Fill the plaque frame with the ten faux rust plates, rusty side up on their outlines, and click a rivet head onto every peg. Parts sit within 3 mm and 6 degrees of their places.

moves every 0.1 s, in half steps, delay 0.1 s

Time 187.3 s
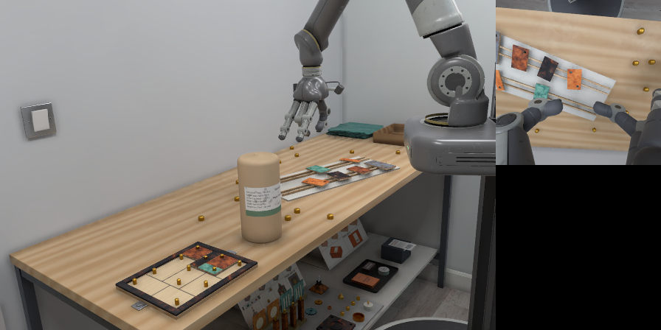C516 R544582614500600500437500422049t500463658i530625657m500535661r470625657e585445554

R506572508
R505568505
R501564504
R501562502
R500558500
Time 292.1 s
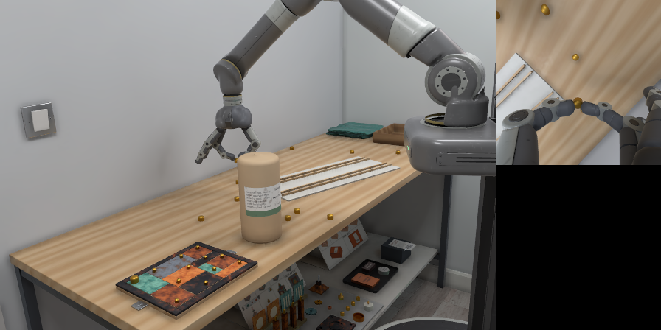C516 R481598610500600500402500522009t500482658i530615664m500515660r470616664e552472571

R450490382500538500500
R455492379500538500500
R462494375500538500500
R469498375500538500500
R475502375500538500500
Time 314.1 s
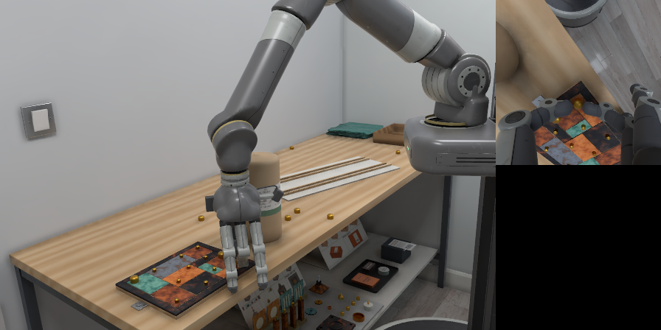C516 R486620487500600500517500401016t500478657i530600675m500517659r470596676e542476519

Rt500499501i500515490m500503501r500516490
R500496500i500512491m500502501r500515490
R500488500i500511491r500513490
R499474502i500509493r500510492
R493456510i500506495
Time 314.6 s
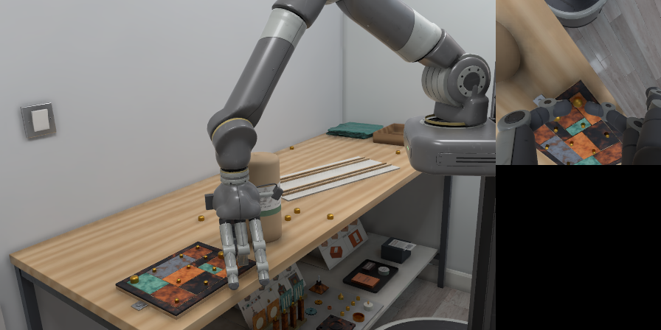C516 R486618487500600500517500401020t500477657i530620661m500520660r470620661e543475519

R483440522500502500500t500501500m500499500
R464430546r500504496
R446428568i500503497
R434434585501504498500
R430444593r500505496
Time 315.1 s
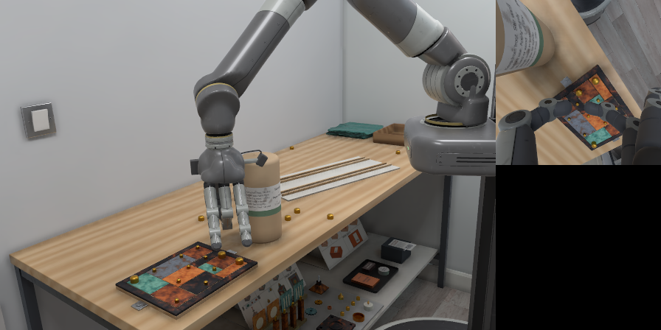C516 R477600499500600500516500401019t500478657i530621660m500520660r470621660e547468527

R434452602500504500500e493504540
R443458609500504500500r500503497
R453466616500504500500
R464478621500504500500
R479490627500506500500
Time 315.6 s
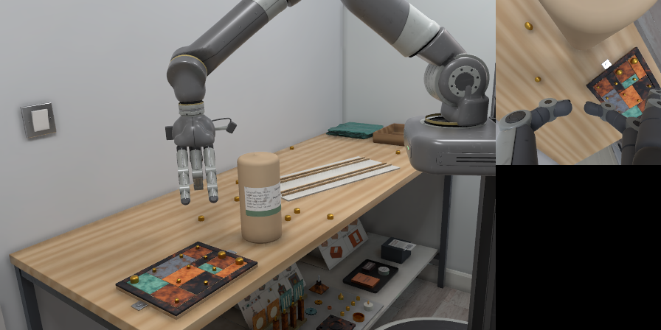C516 R461589528500600500512500401019t500478658i530622659m500520660r470625657e546469539

R493498629
R508508629502504501500
R516516627502506501500
R526524623
R532528623500504500500
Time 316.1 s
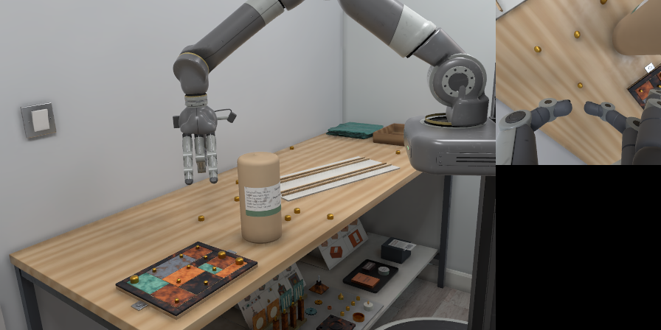C516 R462590564500600500508500400019t500478658i530622659m500520660r470625657e546471555

R534530622500504500500
R535530620500504500500
R534528622502504501500
R536528622502504501500
R534530622500504500500
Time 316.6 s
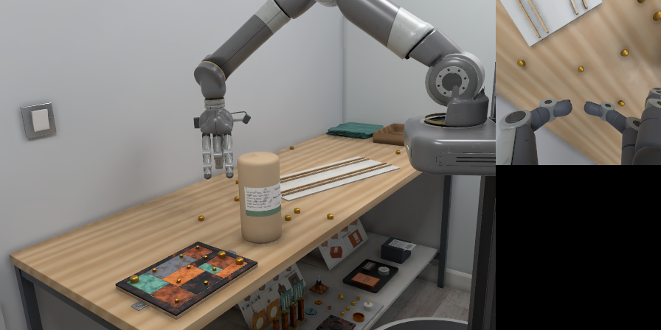C516 R471598598500600500504500400019t500478658i530622659m500520660r470625657e550475571

R532530621500504500500
R531534612500504500500
R529540597502504501500
R524548577502504501500
R517552559
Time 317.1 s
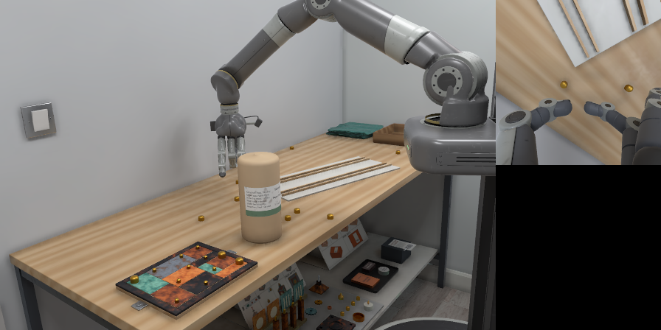C516 R480608628500600500500500400019t500478658i530622659m500519660r470625657e552484586

R507548533
R503540513
R501522502
hold
hold
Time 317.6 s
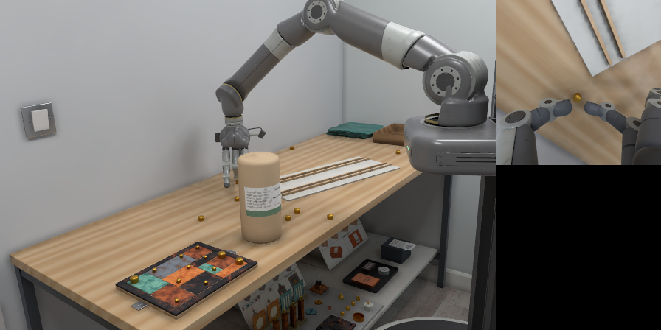C516 R482618634500600500500500400019t500478658i530622659m500519660r470625657e551493592

hold
R498510499
R498518499499502502500
R500522500
R502520501t500504500i500502498m500496500
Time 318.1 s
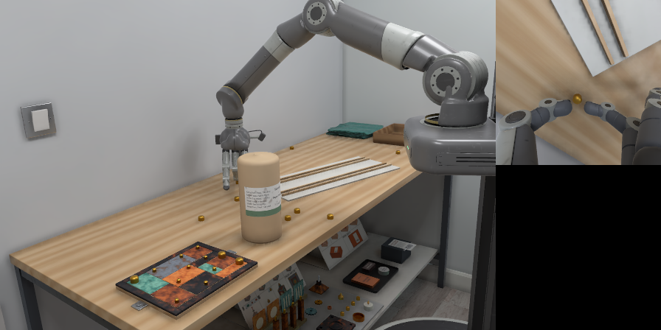C516 R481621634500600500499500400019t500478658i530622659m500519660r470625657e551494593

R501514498t500505500m500495500
R500506500
R500502500t500504500i500503497m500495500
Rt500500501m500499500
Rt500499499i500502498m500498499r500498502
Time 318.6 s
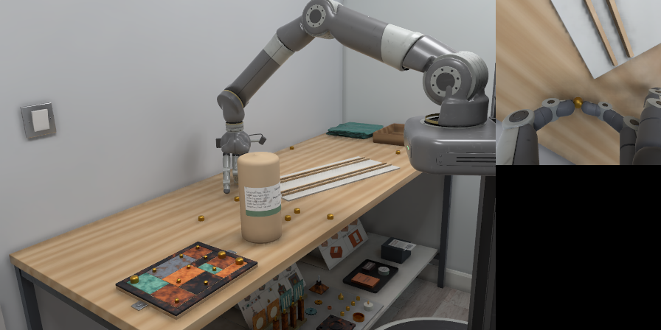C516 R482623634499600500499500400010t500482658i530621660m500515660r470625657e550496593

Ri500501499r500495505
Rt500501499i500500499m500497499r500493506
Ri500500499m500498500r500495504
R500492500i500501499
R500482500r500498502
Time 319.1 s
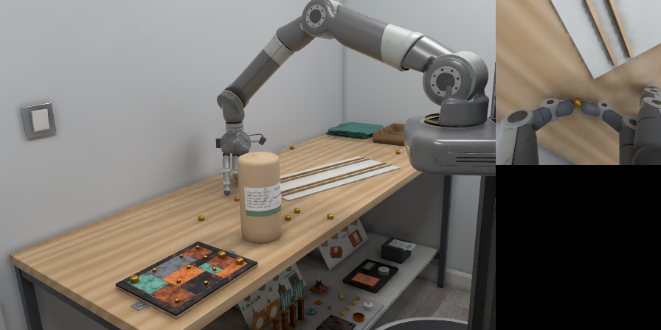C516 R482623634499600500499500400010t500481658i530616664m500514660r470618662e550496593

R498466493500502500500r500498502
R494448484501508498500m500498499
R482438460501520498500i500503497r500502499e495458459
R470444429500534500500e485456442
R461460404500546500500
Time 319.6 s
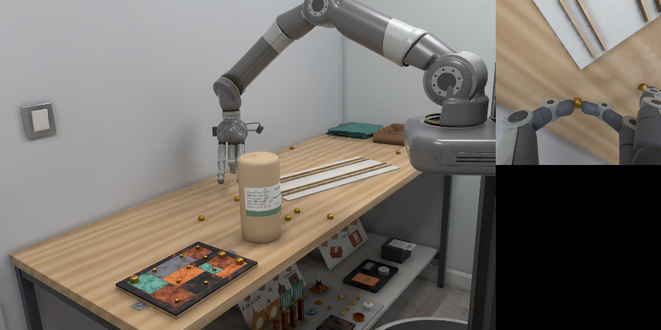C516 R479611628499600500488500401010t500481658i530615665m500514660r470617663e551489588

R456478390500552500500
R453494385500554500500
R453500387501554498500
R455500386499554498500
R460500383498554499500
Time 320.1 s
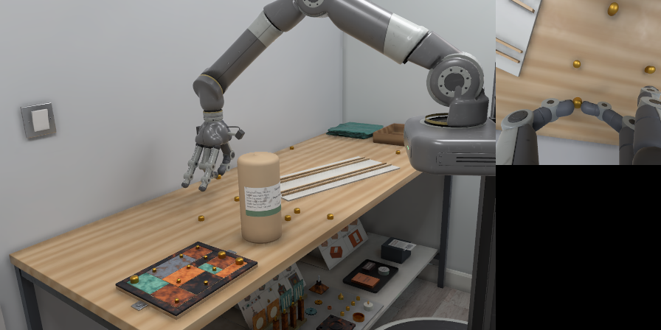C516 R466607597500600500441500419010t500481658i530614666m500514660r470618663e543482569

R466498383500554500500
R473498380500556500500
R480500378499556502500
R486500378499558502500
R493500378500558500500
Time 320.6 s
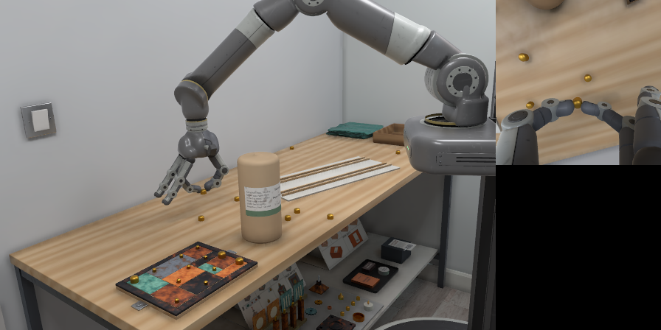C516 R459607564500600500408500461010t500481658i530614666m500514660r470618663e538481548

R499500377500556500500
R507500377500554500500
R514498377500554500500e513492410
R518500378500556500500
R519500379500556500500
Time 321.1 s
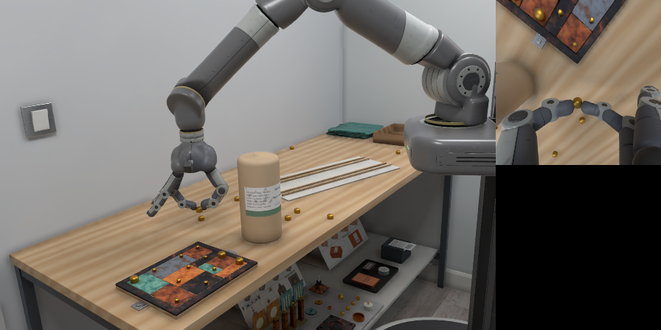C516 R460607530500600500401500514010t500481658i530614666m500514660r470618663e539479524

R520502383498552499500
R520508391498548499500
R516518405500544500500
R514530419500536500500
R509536444500524500500
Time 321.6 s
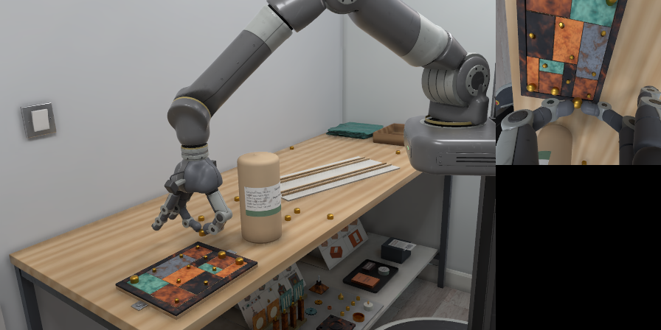C516 R465610500500600500418500557010t500481658i530614666m500514660r470618663e543480504

R505538474500512500500
R500526492499506502500
R501512498
hold
hold
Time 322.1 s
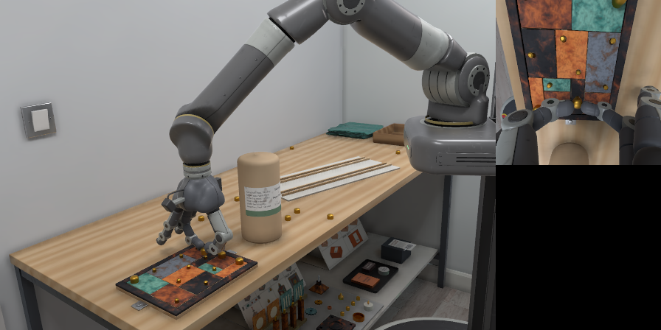C516 R466617494500600500424499565010t500481658i530614666m500514660r470618663e543485498

hold
R501504502t500503499m500495498
R501508502t500505498i500503498m500492496r500498501
R502510501t500506497i500499500m500490494r500495504
R500510500i500498502r500494505
R500510500t500507497i500496503r500496503
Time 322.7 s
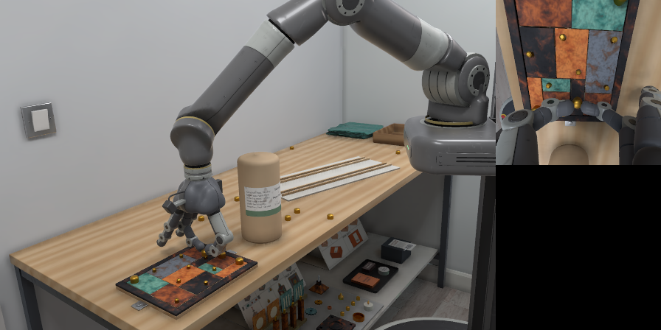C516 R466618495499600500424500565010t500481658i530613667m500514660r470613667e542486498

R500512500i500492505m500490495r500497502
R502514501i500494504r500497502
R502518501
R502524501i500497502r500498501
R499526502
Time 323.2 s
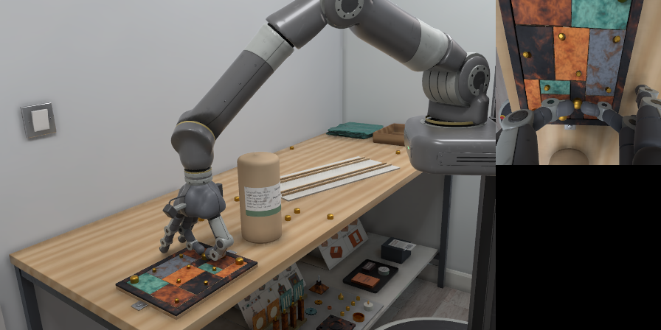C516 R466620495499600500424499565010t500481658i530606671m500514660r470609670e541487498

R499526502501500498500i500498501r500498501
Rr500496502
hold
Ri500498501r500496502
R502522501t500506499m500492498
R502516501t500502500i500499500m500497500r500501500
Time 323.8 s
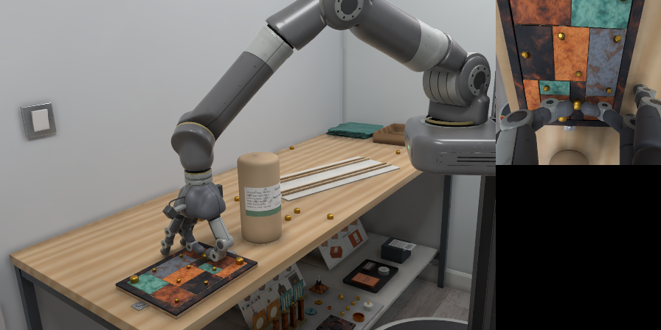C516 R466621495499600500424500565011t500480657i530603673m500514658r470603673e541488498

R502508501t500499500i500501499m500501500r500502499
R502500501t500497500i500502499m500502500
R502494501t500496500m500503500
R500492500t500497500
Rt500499501i500509494m500504501r500509494
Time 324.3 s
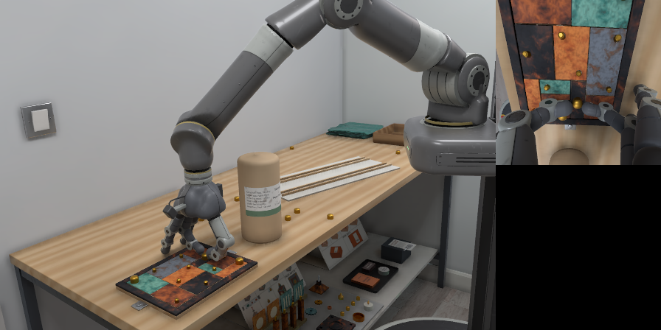C516 R466620495500600500424500565015t500478657i530604672m500516658r470604672e542487498

Ri500513491r500514490
Rt500500501i500516488r500514490
R500498500i500513490m500502501r500512491
R500488500r500508493
R499474502i500505496r500505496
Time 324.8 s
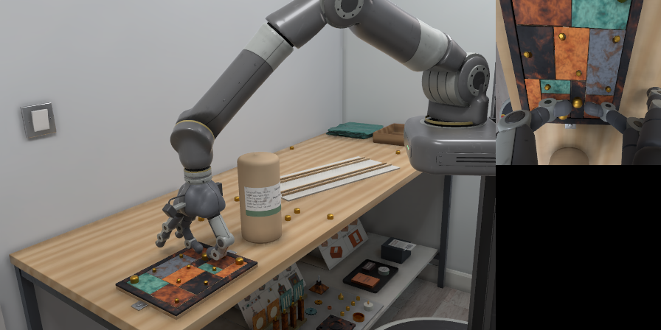C516 R466620495500600500424500565020t500477658i530621660m500520659r470621660e542487498

R501454502
R501432502i500501499r500502498
R503406503
R505386505
R509376511i500502498r500504497
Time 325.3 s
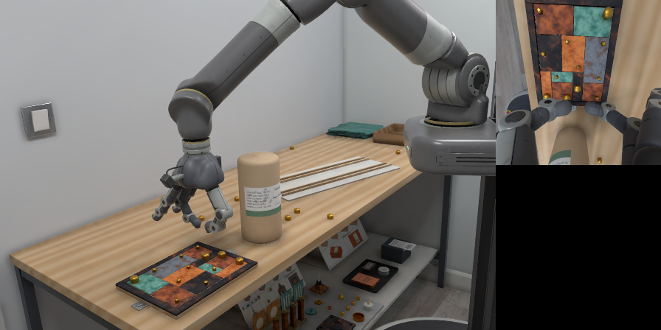C516 R467601495499600500424500565020t500477658i530623659m500521660r470622660e547478500

R514374516i500502498r500503497
R520376524t500502499i500501499m500497499r500502498
R530382535t500501500i500502498m500500501r500501499e556444524
R545400556t500502499i500502498m500497499r500499501
R561422573t500500501i500504496m500500501r500501499
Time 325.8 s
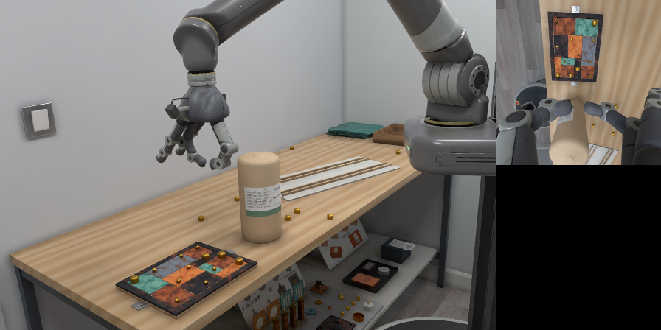C516 R473568502499600500424499565018t500478657i530622660m500520660r470624657e562460506

R571456588
R579484597m500501501r500501499
R582500600i500505496
R583500602
R583500602i500503497
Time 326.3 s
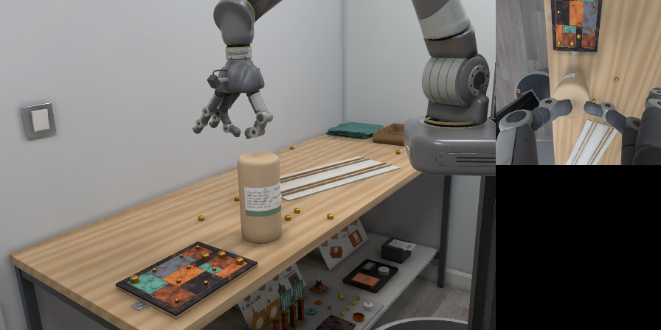C516 R493560528499600500424499565018t500478658i530624658m500519660r470625657e580446519

R584500600
R582502600
R582500600
R584500600
R582500600
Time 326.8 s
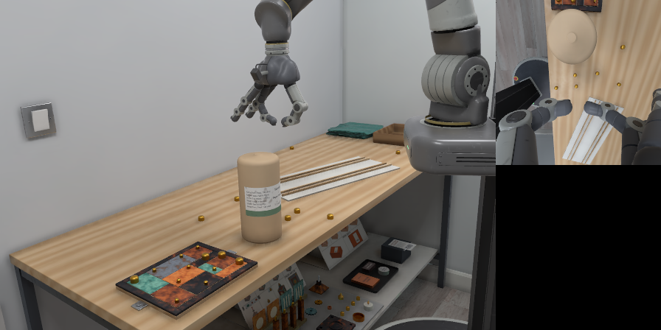C516 R516560555499600500424500565019t500478658i530625656m500519660r470625657e597440532

R582500600
R582500600
R582500600
R582500600
R580500599
